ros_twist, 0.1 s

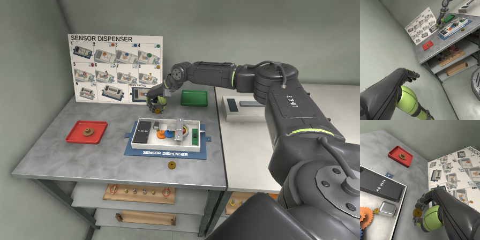R 604 -301 837, 2 1 -100, 82 58 2, 20, tips 15 29 125, 24 64 126, 7 64 126, -10 40 62, -21 40 55. L 269 414 1075, 0 0 -100, -85 53 0, 96, tips 15 12 123, 21 -106 124, 4 -106 125, -13 -107 122, -28 -104 102. Base. Head -36 45. Camera 88 -47 1345, 57 -41 -71, -59 -81 0

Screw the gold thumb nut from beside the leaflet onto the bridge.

right_twist: {linear: {x: -0.033, y: -0.012, z: 0.199}, angular: {x: -0.01, y: -0.02, z: 0.53}}
right_gripper: {position: 0.005}
right_thumb: {thumb_x: -0.005, thumb_y: 0.001, thumb_z: -0.009}
right_index: {index_x: 0.000, index_y: 0.000, index_z: 0.000}
right_middle: {middle_x: 0.000, middle_y: 0.000, middle_z: 0.000}
right_ring: {ring_x: 0.000, ring_y: 0.000, ring_z: 0.000}
right_little: {little_x: 0.000, little_y: 0.000, little_z: 0.000}
left_twist: {linear: {x: 0.000, y: 0.000, z: 0.000}, angular: {x: 0.00, y: 0.00, z: 0.00}}
left_gripper: {position: 0.096}
left_thumb: {thumb_x: 0.000, thumb_y: 0.000, thumb_z: 0.000}
left_index: {index_x: 0.000, index_y: 0.000, index_z: 0.000}
left_middle: {middle_x: 0.000, middle_y: 0.000, middle_z: 0.000}
left_ring: {ring_x: 0.000, ring_y: 0.000, ring_z: 0.000}
left_little: {little_x: 0.000, little_y: 0.000, little_z: 0.000}
cmd_vel: {linear: {x: 0.000, y: 0.000}, angular: {z: 0.00}}
head: {pan: 0.00, tilt: 0.00}
